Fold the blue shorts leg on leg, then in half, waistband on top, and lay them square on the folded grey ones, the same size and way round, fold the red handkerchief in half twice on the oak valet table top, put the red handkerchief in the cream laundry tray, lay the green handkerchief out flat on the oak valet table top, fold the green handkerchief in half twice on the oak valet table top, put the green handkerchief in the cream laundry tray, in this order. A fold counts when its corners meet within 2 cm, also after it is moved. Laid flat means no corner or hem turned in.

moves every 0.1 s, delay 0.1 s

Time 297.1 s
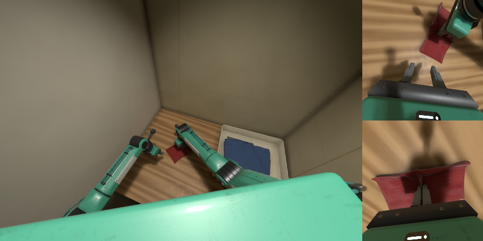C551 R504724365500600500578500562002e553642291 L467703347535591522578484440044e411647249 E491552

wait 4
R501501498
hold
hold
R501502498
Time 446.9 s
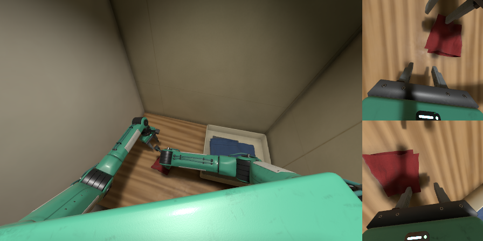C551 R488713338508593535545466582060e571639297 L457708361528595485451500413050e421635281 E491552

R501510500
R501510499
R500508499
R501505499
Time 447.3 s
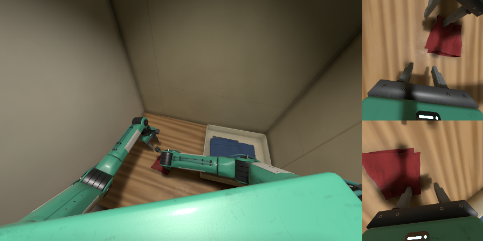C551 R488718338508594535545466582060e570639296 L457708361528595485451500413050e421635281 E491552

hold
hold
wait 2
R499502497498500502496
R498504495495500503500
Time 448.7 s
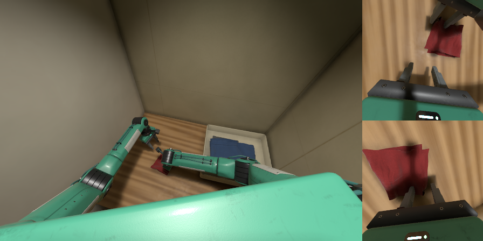C551 R486722335502597524547478585040e570640295 L457708361528595485451500413050e421635281 E491552

R499500497501500499496
R499500497501500499500
R500499499501500500496
hold
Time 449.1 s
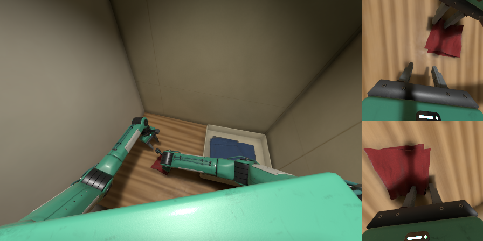C551 R486722334503597525547476585031e569640294 L457708361528595485451500413050e421635281 E491552

R501499500501500500496
hold
R500499499500500500496
hold
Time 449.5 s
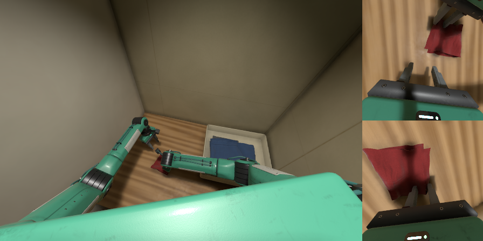C551 R486722334503596526547476585023e569641294 L457708361528595485451500413050e421635281 E491552

R500499500499501500500
R500499500498501501496
R500499499498500501500
R500499498499500500496
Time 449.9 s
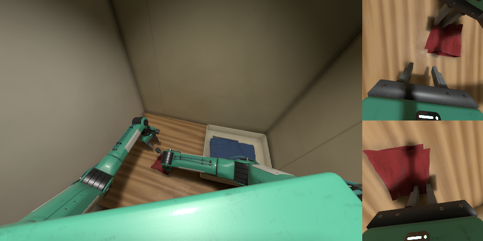C551 R486722334502597524548478585019e569640294 L457708361528595485451500413050e421635281 E491552

R499500497
R499500497
R500500497
R500499497
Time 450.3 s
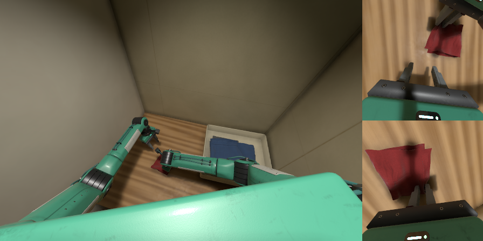C551 R485722334502597524548478585015e569641294 L457708361528595485451500413050e421635281 E491552

hold
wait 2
R500500499500499500497
hold
R499500498500499501497
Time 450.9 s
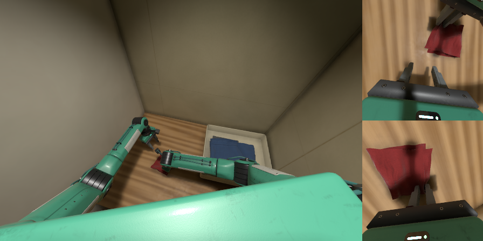C551 R485722333502597523547478586013e569641294 L457708361528595485451500413050e421635281 E491552

R499500497500500501497
R499500496
R499499497501500500497
hold
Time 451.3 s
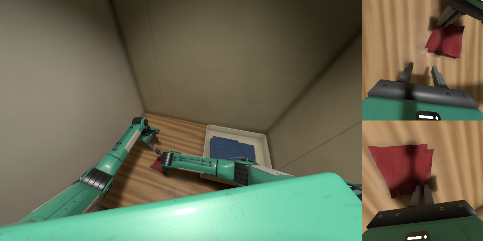C551 R485722332501597524547479586005e569641293 L457708361528595485451500413050e421635281 E491552

R501499499500500500497
hold
hold
hold
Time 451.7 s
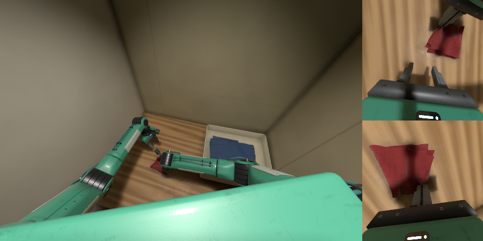C551 R485722332501597524547478586004e569641294 L457708361528595485451500413050e421635281 E491552

R500497499
R500494498501500499507
R500491498502500498500e499498505
R499488498503500498500
R499486498504500499500
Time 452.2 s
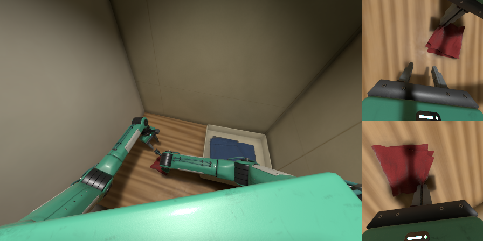C551 R485720332503597525547477585004e569641294 L457708361528595485451500413050e421635281 E491552

R498487496504500499500
R498488495504500499500
R498489496503500499500
R499492497503500499500
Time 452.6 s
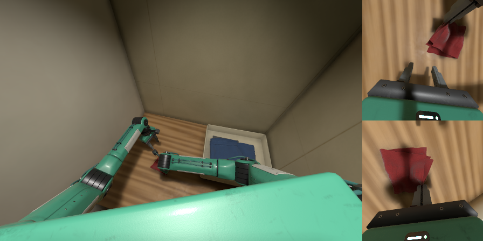C551 R484715331504595530546471584003e570640294 L457708361528595485451500413050e421635281 E491552

R499494497
hold
hold
hold
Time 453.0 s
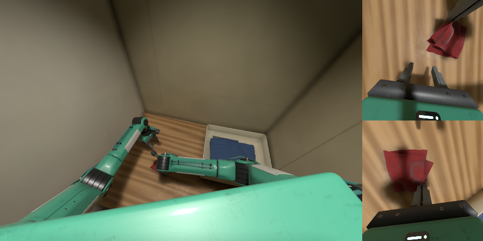C551 R483712330505594533546469583003e570641294 L457708361528595485451500413050e421635281 E491552

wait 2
L500502496500500499496
L501506493499500498500
L502510490499500497496
L504511490499500497500
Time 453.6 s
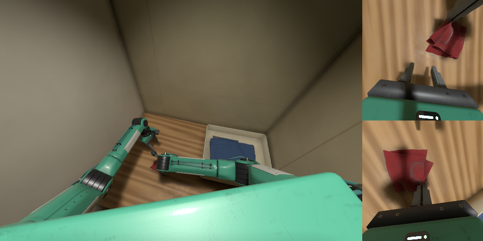C551 R483712330505594533546469583003e570641294 L457710359530594484451500413042e421636279 E491552

L505512489498499497496
L507512488498499496500
L508512487498500496496
L509511487498500496500
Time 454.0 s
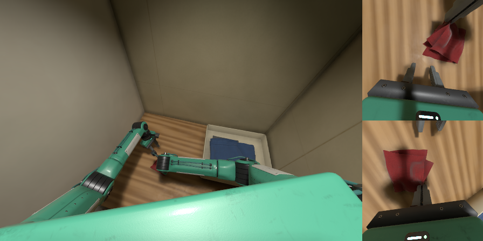C551 R483712330505594533546469583003e570641294 L459714356534592482452500412038e422638278 E491552

L512509488498500496496
L513508488498500496500
L514506490498500497496
L512505491
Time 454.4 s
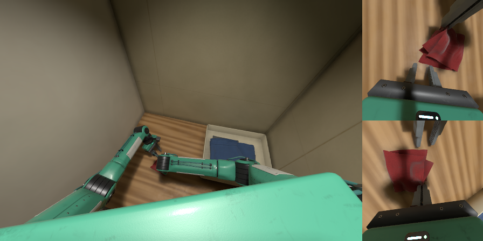C551 R483712330505594533546469583003e570641294 L464719351539590479452500412030e425639276 E491552

L509503494500500499496
L507502495
L504501497500500500496
hold
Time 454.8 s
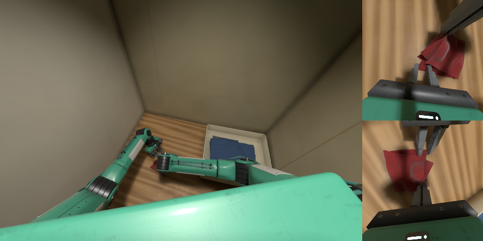C551 R483712330505594533546469583003e570641294 L468721348541588478452501412022e426640275 E491552

L500499499500500500496
hold
hold
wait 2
L499499499
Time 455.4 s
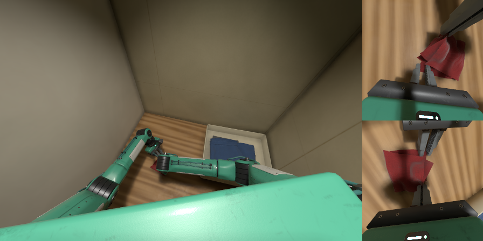C551 R483712330505594533546469583003e570641294 L468721348541588478452500412014e427640275 E491552

L499499499500500500497
L500499499
hold
hold
hold
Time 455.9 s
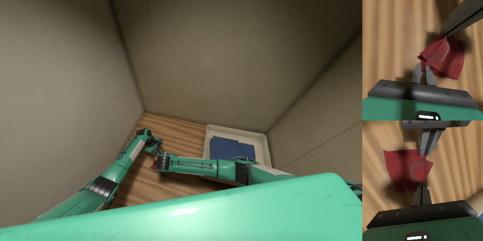C551 R483712330505594533546469583003e570641294 L468721348541588478452500412011e427640275 E491552

hold
L501501498
L502503497500501501500
hold
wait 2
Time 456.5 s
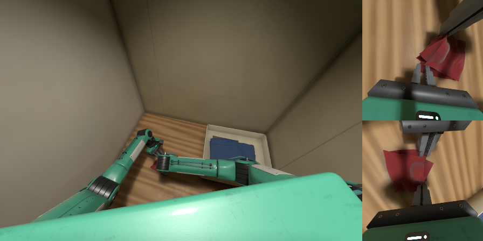C551 R483712330505594533546469583003e570641294 L468722348540589477451500413011e427640275 E491552

L500499499
L501501499
L501502499
L502501498
L502502498
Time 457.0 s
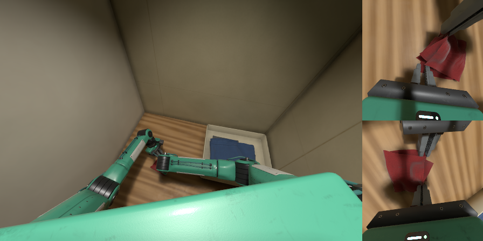C551 R483712330505594533546469583003e570641294 L468723348540589477451500413011e427640275 E491552

hold
L501501498
hold
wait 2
R501498499501500500509
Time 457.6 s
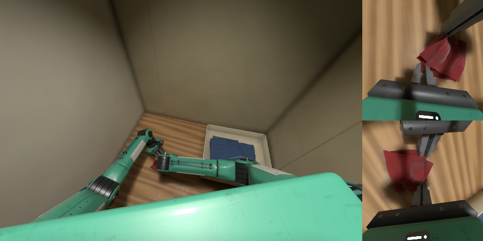C551 R483712330505594533546469583003e570641294 L469723348540589477451500413011e428640275 E491552

R501497499
R501496498
R501495497
R501494496
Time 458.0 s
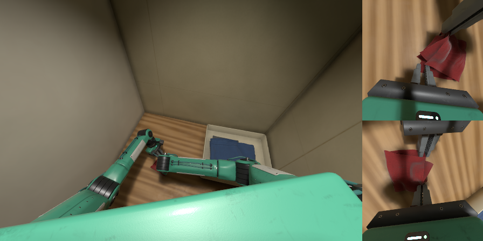C551 R484711329505594533546468583003e570641294 L469723348540589477451500413011e428640275 E491552

R501494496
R502494497
R502494497
R501494497
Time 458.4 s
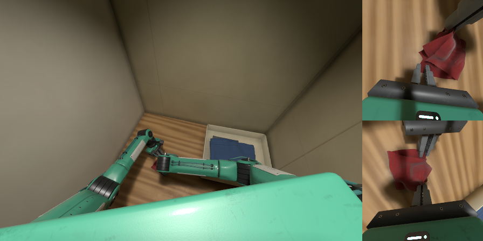C551 R484709328505594533546468583003e571640294 L469723348540589477451500413011e428640275 E491552

R501495497
R501495497
R501494496
R501493496
